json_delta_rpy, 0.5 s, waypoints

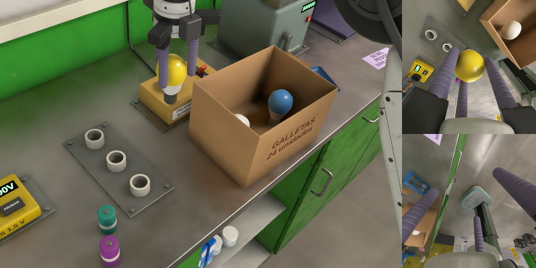R 608 -439 1143, 0 0 -100, 0 -100 0, 116. L 657 326 1125, 0 -1 -100, -26 -97 1, 58. Camera 100 564 1595, 60 -35 -72, -41 -91 10

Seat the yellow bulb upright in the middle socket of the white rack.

{"right": {"position": {"x": -0.2, "y": 0.3, "z": 0.3}, "rotation": {"roll": 0.0, "pitch": -0.1, "yaw": 0.0}}, "left": {"position": {"x": 7.7, "y": 107.0, "z": -109.5}, "rotation": {"roll": 0.5, "pitch": -0.1, "yaw": 0.0}, "grip": 0.48}}
